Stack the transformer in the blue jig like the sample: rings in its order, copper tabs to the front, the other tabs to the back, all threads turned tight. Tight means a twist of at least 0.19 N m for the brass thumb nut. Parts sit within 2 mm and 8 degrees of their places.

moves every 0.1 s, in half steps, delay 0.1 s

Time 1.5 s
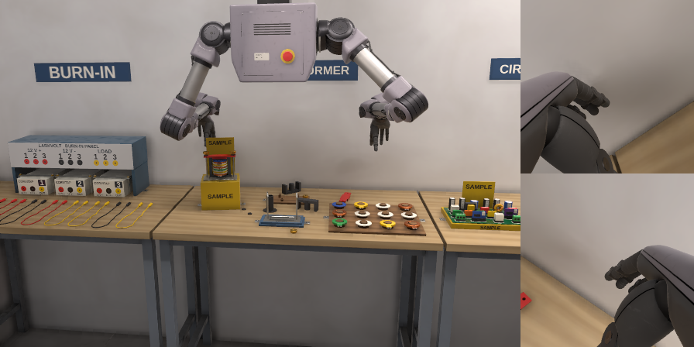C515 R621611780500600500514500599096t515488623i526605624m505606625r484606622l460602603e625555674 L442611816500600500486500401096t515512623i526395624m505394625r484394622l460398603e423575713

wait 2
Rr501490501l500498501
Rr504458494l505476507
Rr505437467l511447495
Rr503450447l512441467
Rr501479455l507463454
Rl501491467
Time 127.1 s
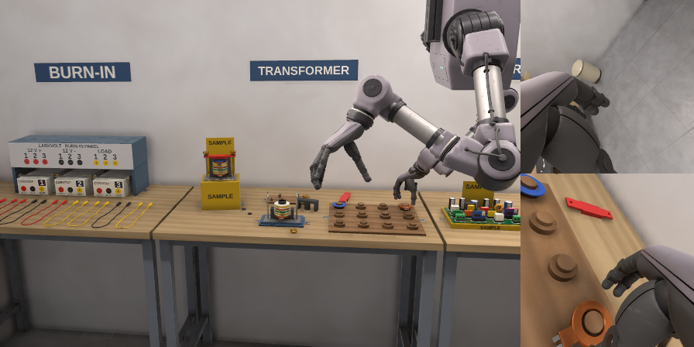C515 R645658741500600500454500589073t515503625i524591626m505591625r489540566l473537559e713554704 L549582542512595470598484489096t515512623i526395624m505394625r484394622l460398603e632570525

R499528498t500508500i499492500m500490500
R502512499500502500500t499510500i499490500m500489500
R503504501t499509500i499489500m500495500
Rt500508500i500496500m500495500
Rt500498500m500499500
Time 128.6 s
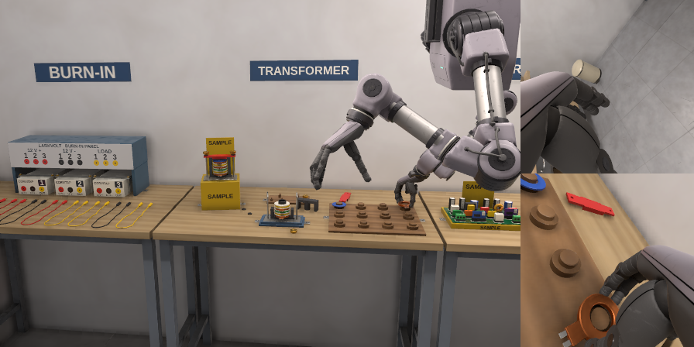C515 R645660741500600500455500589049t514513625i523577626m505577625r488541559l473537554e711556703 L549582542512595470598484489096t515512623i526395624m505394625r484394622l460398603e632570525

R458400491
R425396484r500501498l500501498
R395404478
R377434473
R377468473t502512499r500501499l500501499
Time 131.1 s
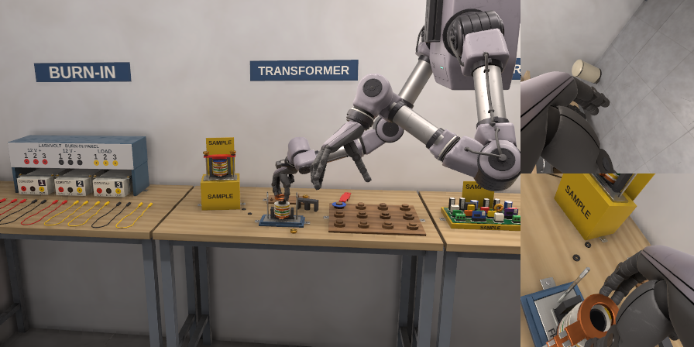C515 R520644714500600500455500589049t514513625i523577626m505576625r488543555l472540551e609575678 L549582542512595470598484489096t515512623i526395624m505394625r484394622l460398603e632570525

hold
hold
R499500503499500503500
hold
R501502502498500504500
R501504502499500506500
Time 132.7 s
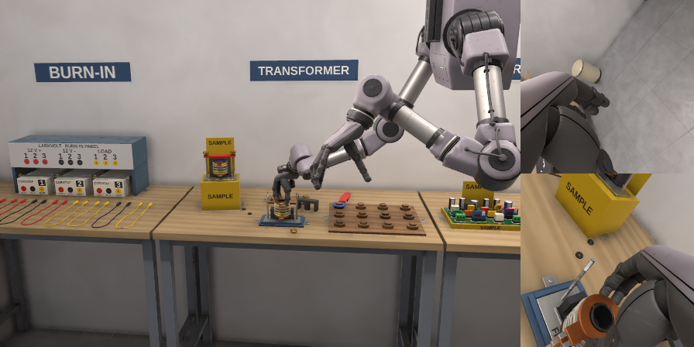C515 R520649715496600500455499589049t514513625i523577626m505576625r488543555l472540551e609575679 L549582542512595470598484489096t515512623i526395624m505394625r484394622l460398603e632570525

Rt500499500i500501500m500501500
R500500500
Rt501500500i500501500m500501500
R500496500500498500500t500499500i500502500m500502500
R500476500t500496500i501505500m500505500r500500501
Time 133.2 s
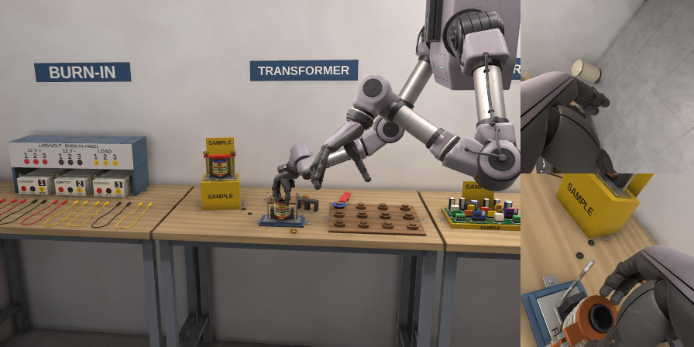C515 R520648715496600500454499589052t514511625i523578626m505578625r488543555l472540551e609575679 L549582542512595470598484489096t515512623i526395624m505394625r484394622l460398603e632570525

R501454502t500493500i501509500m500509500r500498505l500499504
R505436504t501491500i501511500m500511500r500499505
R515428509t501493500i501509500m500510500r500499505l500499504
R545454525499502498500r500499505l500499504
R575482544501504497500t500499500r500499505l500499504
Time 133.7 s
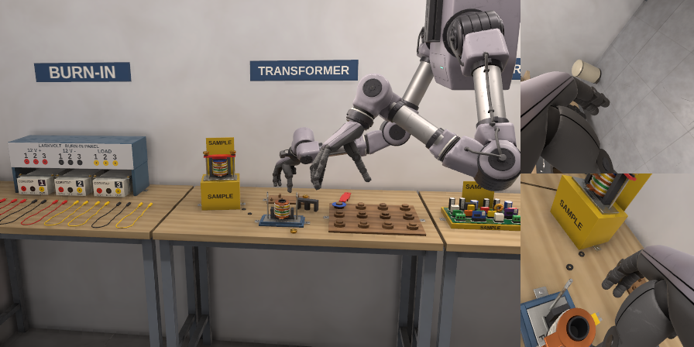C515 R521635716496600500453499588073t515502625i524590626m505590625r488542561l473539555e614577677 L549582542512595470598484489096t515512623i526395624m505394625r484394622l460398603e632570525

R595498557501506497500r500499504l500499503
R606500562501506497500l500499502
R607506564501506497500
R609516565501506497500
R609542565501504497500
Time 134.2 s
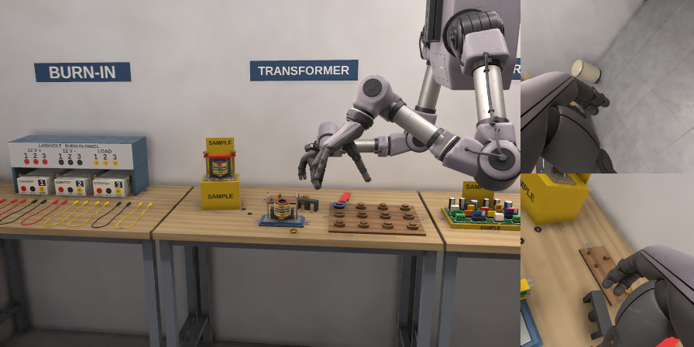C515 R550634733498600500458499591076t515501625i525592626m505592625r489540566l473538559e637584685 L549582542512595470598484489096t515512623i526395624m505394625r484394622l460398603e632570525

R607570564501504497500
R603588562501506497500
R593592554499506498500
R565574537
R535550520
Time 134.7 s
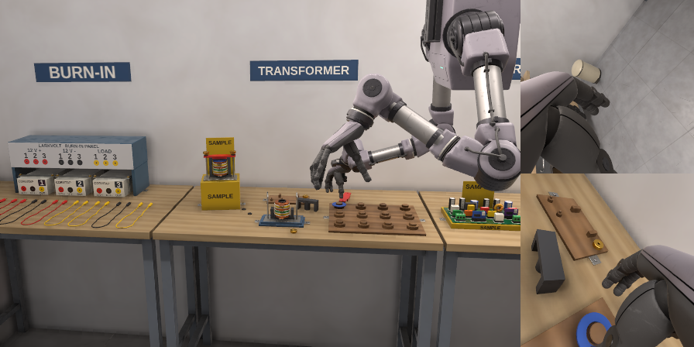C515 R575652748500600499462500592076t515501625i525592626m505593625r489540566l473538559e660583700 L549582542512595470598484489096t515512623i526395624m505394625r484394622l460398603e632570525

R513526508
R506508501502502499500
R500500500
R499500498500500500500
R500502500m500498500
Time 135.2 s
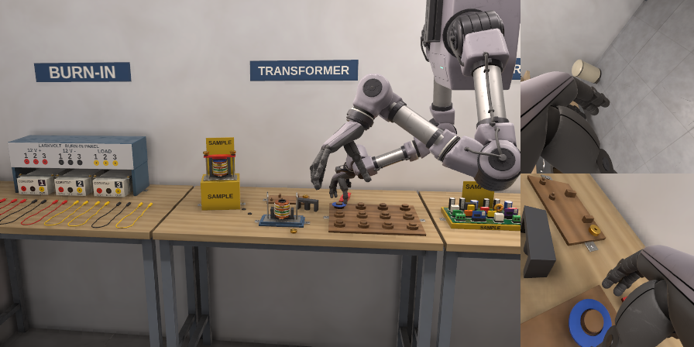C515 R580659751500600500463500593076t515501625i525592626m505593625r489540566l473538559e662583701 L549582542512595470598484489096t515512623i526395624m505394625r484394622l460398603e632570525

R499518498t500503500i500497500m500495500
R496534498t500507500i499494500m500492500
R498528497t500510500i499491500m500490500
R500514500t500510500i499490500m500495500
Rt500503500i500498500m500495500
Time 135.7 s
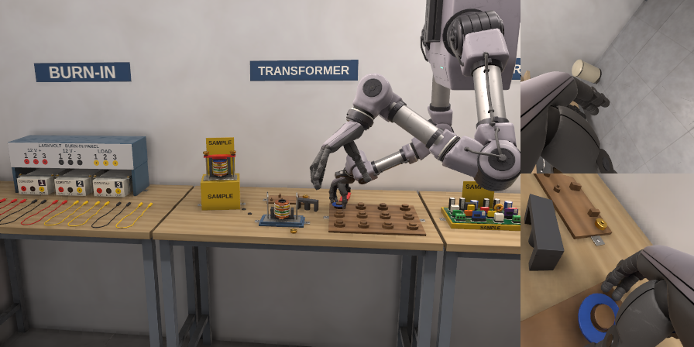C515 R580664750500600500462500593063t515507625i524586626m505584625r489540566l473538559e659583700 L549582542512595470598484489096t515512623i526395624m505394625r484394622l460398603e632570525

Rt500502500i500497500
Ri500499500m500499500
Rt500503499i500498499r500500498l500500498
Rt500504499i500498499m500498499r500500497
Rr500500497l500500497
Rt500504500i500497500m500497500r500500497
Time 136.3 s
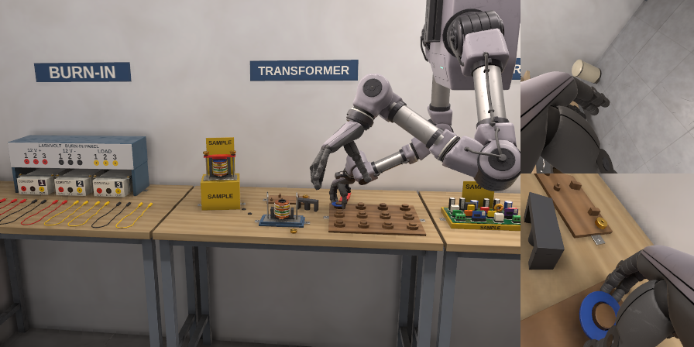C515 R580665750500600500462500593054t515512624i524581625m505581625r489540564l473538558e659583700 L549582542512595470598484489096t515512623i526395624m505394625r484394622l460398603e632570525

Rm500497500r500501498l500501498
Rr500501498
R500496500t501505500
R500476500
R499452498
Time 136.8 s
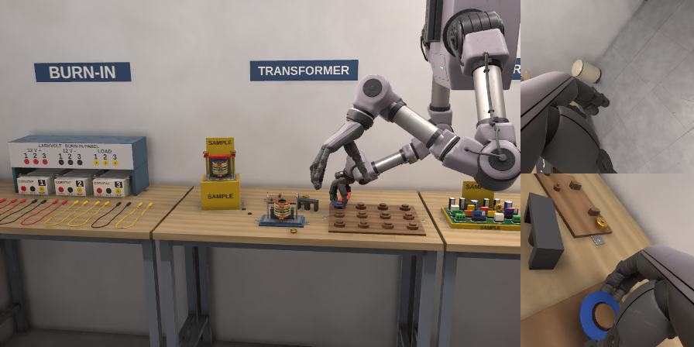C515 R580664750500600500462500593054t515511624i524580625m505580625r488541561l473539555e659583700 L549582542512595470598484489096t515512623i526395624m505394625r484394622l460398603e632570525

R489424495
R474404486500498500500
R446396469
R417402449500496500500
R396432439500496500500
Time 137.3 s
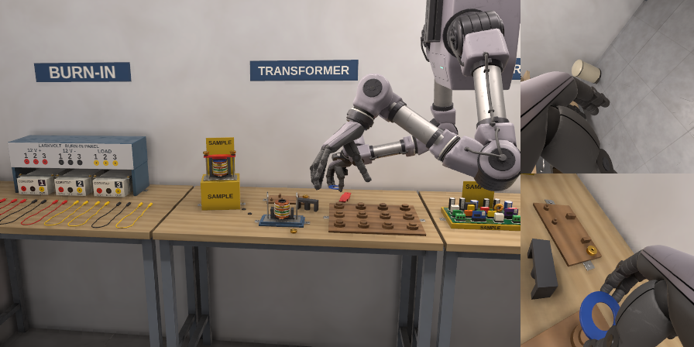C515 R576646748500600500462500592054t515512624i524580625m505580625r488541561l473539555e661583700 L549582542512595470598484489096t515512623i526395624m505394625r484394622l460398603e632570525

R391466435500496500500
R392488434500494500500
R391496435500494500500
R388500435500496500500
R392500434500496500500
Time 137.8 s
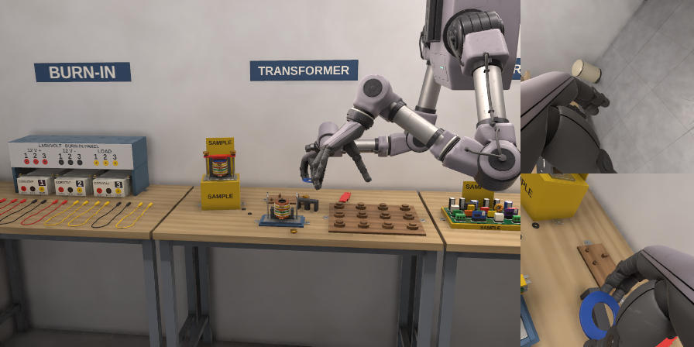C515 R545633729500600500457500590054t515512624i524580625m505580625r488541561l473539555e634584684 L549582542512595470598484489096t515512623i526395624m505394625r484394622l460398603e632570525

R404500441500496500500
R418506451500496500500
R447528470
R476552485499498503500t499504500
R495558496
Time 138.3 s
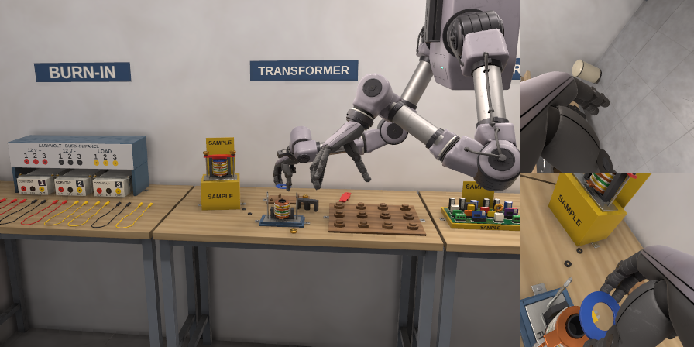C515 R520636715501600500455500589054t515512624i524580625m505580625r488541561l473539555e611576677 L549582542512595470598484489096t515512623i526395624m505394625r484394622l460398603e632570525

R500546500
R501524502
hold
R500502500
R500500500
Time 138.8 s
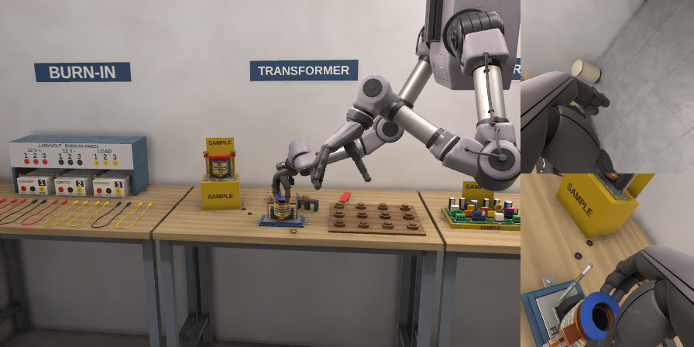C515 R520646714500600500454500589054t514511624i523580625m505580625r488541561l473539555e609575678 L549582542512595470598484489096t515512623i526395624m505394625r484394622l460398603e632570525

R500500500
R500504500501500494500t501505500
R497508499503502491500
R494510499
R499510498501500497500
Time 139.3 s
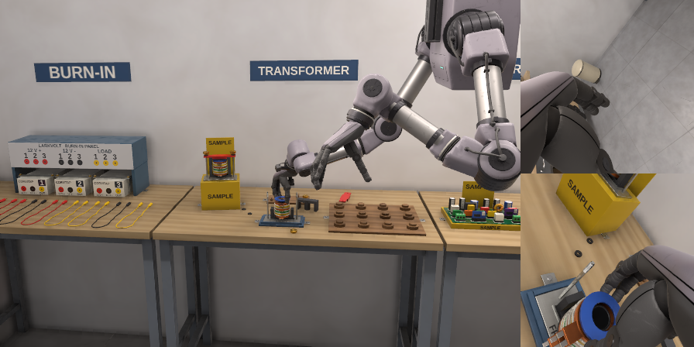C515 R520646714502600501454500589054t515511624i523580625m505580625r488541561l473539555e606573679 L549582542512595470598484489096t515512623i526395624m505394625r484394622l460398603e632570525

R503508501
R501506502
hold
hold
hold
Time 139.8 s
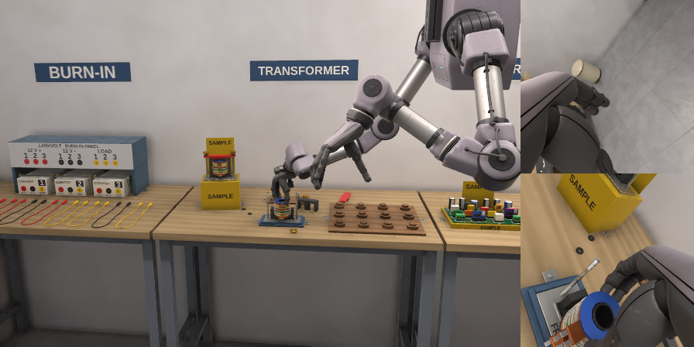C515 R520649714504600502455501589054t515512624i523580625m505580625r488541561l473539555e605573679 L549582542512595470598484489096t515512623i526395624m505394625r484394622l460398603e632570525

hold
hold
hold
R501500497
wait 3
Rt501502500i500499500m500498500
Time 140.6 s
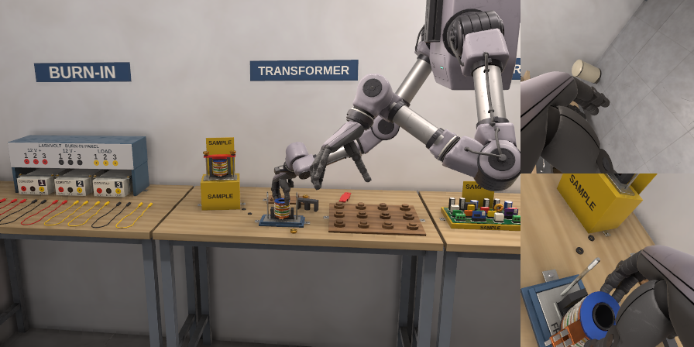C515 R520648714504600502455500589053t515512624i523580625m505580625r488541561l473539555e605573679 L549582542512595470598484489096t515512623i526395624m505394625r484394622l460398603e632570525

Rt500501500i500499500m500499500
R500500500500498500500t500499500i500501500m500501500
hold
Rt500499500i500502500m500501500
R500496500500498500500t500498500m500502500
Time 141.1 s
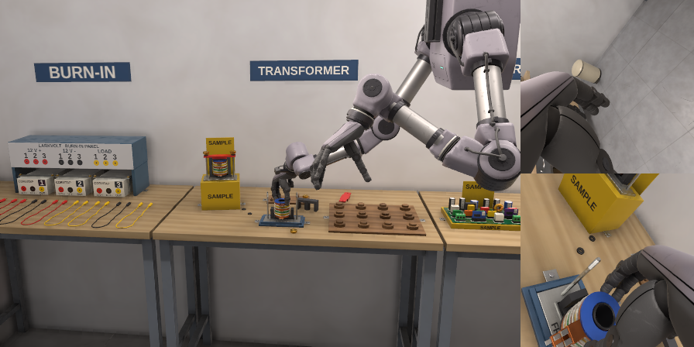C515 R520648714504600502454501589056t515511624i524581625m505582626r488541561l473539555e605573679 L549582542512595470598484489096t515512623i526395624m505394625r484394622l460398603e632570525

R500476500t500495500i500505500m500505500
R506452501i501506500m500506500r500499503l500499502
R526424507500504500500r500499504l500499503
R554404517499510498500i500502500r500499504l500499503
R585410528499514498500l500500502
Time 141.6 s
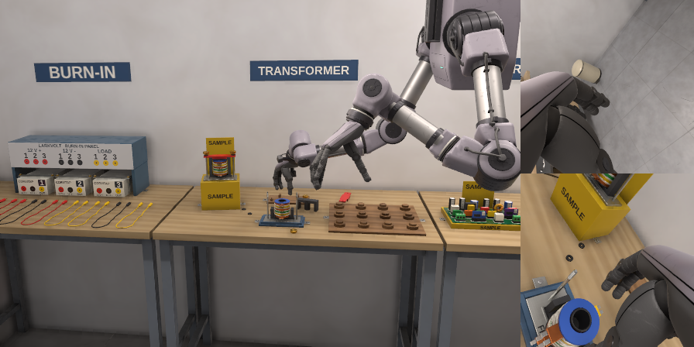C515 R522638715504600502454500589066t515506625i524587625m505587626r489540563l473538557e611576677 L549582542512595470598484489096t515512623i526395624m505394625r484394622l460398603e632570525

R610424536500518500500
R622460537499518498500r500500501l500500501
R623486539501520497500
R623498541501520497500
R621502538501518497500
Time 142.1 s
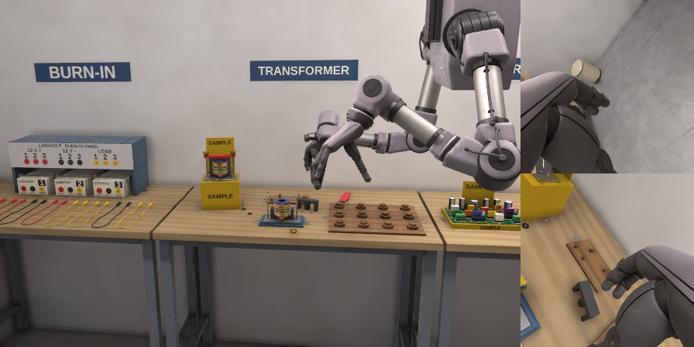C515 R554622725504600500470501595067t515505624i524588625m505588626r489540566l473537559e635584677 L549582542512595470598484489096t515512623i526395624m505394625r484394622l460398603e632570525

R619502539502518499500
R607502535500518500500
R579506525499514498500
R549510516501508497500
R523508506
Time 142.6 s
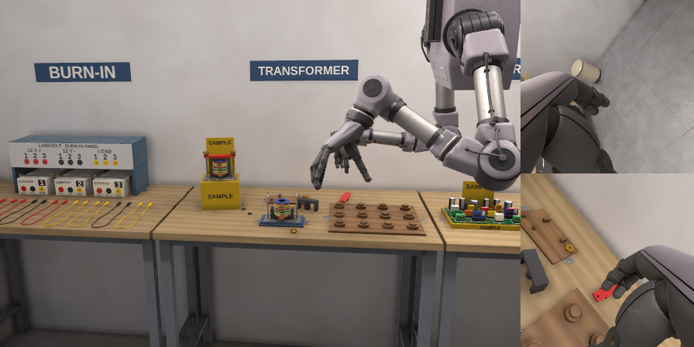C515 R581623734504600499484501599067t515505624i524588625m505588626r489540566l473537559e660585686 L549582542512595470598484489096t515512623i526395624m505394625r484394622l460398603e632570525

hold
R498500501500500500500
hold
hold
B505501498
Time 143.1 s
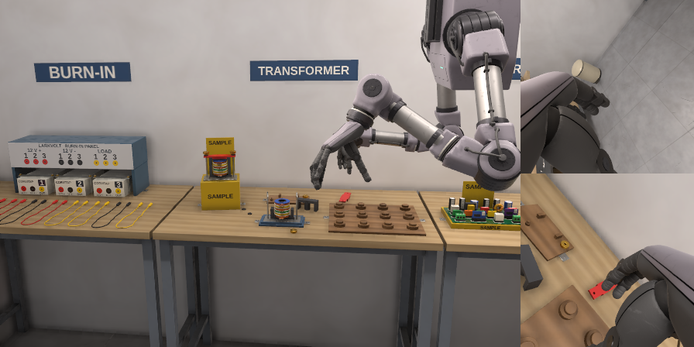C515 R583624734505600500485501599067t515505624i524588625m505588626r489540566l473537559e663584687 L549582542512595470598484489096t515512623i526395624m505394625r484394622l460398603e632570525

B512504495
B521506491
B529509487
B537511483
B544513480
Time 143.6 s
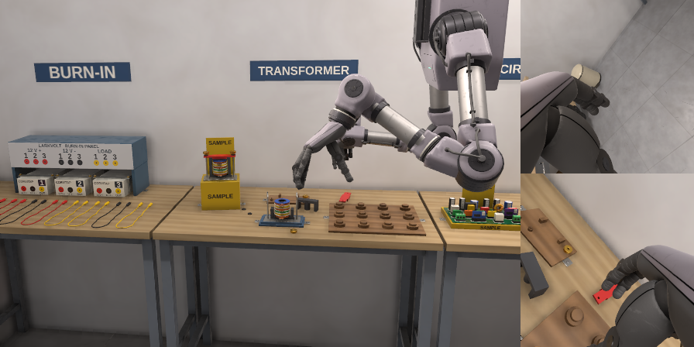C515 R578624735505600500488501599067t515505624i524588625m505588626r489540566l473537559e656584685 L539582544512595470598484486096t515512623i526395624m505394625r484394622l460398603e621570524

B549514478
B555516475
B560517473
R497500499 B562517472
B564518470
